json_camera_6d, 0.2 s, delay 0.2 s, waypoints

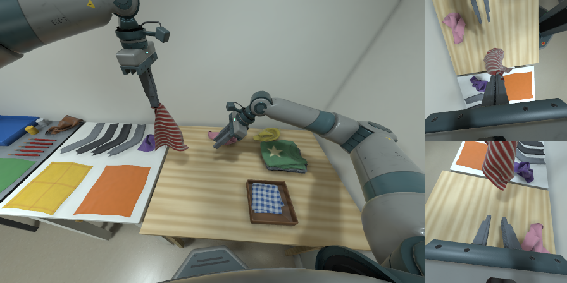R 19 6 653, -57 53 63, 4 -74 67, 28. L -200 -135 490, 0 68 73, -7 73 -68, 2. Base. Camera 660, 0 -68 -73
{"right": {"position": [0.019, 0.006, 0.653], "rotation": [-0.821, -0.404, -0.404, 0.038, -0.744, 0.667], "gripper": 0.028}, "left": {"position": [-0.200, -0.135, 0.490], "rotation": [0.998, 0.050, -0.047, -0.069, 0.727, -0.683], "gripper": 0.002}, "base": [0.000, 0.000, 0.000]}

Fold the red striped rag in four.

{"right": {"position": [0.019, 0.006, 0.653], "rotation": [-0.821, -0.404, -0.404, 0.038, -0.744, 0.667], "gripper": 0.028}, "left": {"position": [-0.199, -0.136, 0.491], "rotation": [0.997, 0.057, -0.053, -0.078, 0.724, -0.685], "gripper": 0.002}, "base": [0.000, 0.000, 0.001]}
